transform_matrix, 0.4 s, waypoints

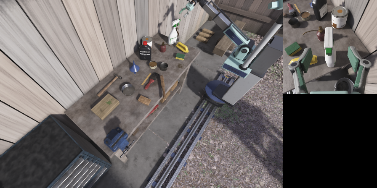R 804 218 1281, 27 79 -55, 94 -33 0, 76. Base. Camera 25 1725 2174, 39 -38 -84, -74 -67 -4
matrix: 0.180 0.945 0.274 0.804 0.516 -0.328 0.791 0.218 0.837 -0.002 -0.547 1.281; gripper: 0.076
base: 0.000 0.000 0.000

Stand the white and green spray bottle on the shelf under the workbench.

matrix: 0.182 0.941 0.284 0.815 0.499 -0.337 0.798 0.258 0.847 -0.004 -0.531 1.218
